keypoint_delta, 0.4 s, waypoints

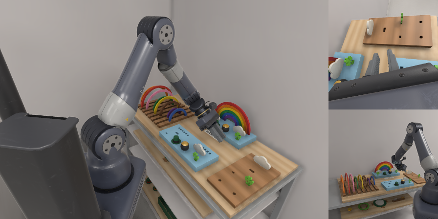R 242 517 669, 58 67 -46, -62 -1 -79, 22. Base. Camera 640, -1 49 87, 100 1 0

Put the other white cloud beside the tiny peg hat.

R672536462468493444449493465
